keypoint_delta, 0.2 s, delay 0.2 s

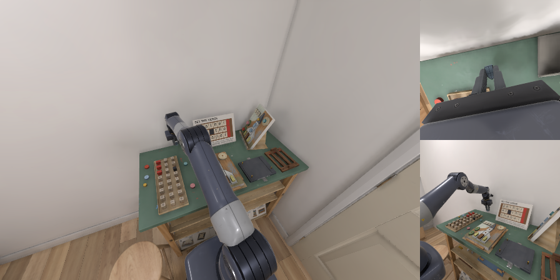R -228 634 707, -10 97 21, 90 0 43, 17. Base. Camera 702, 0 65 76, 100 0 0

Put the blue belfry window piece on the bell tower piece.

R511494487530499518503499492 B500500500
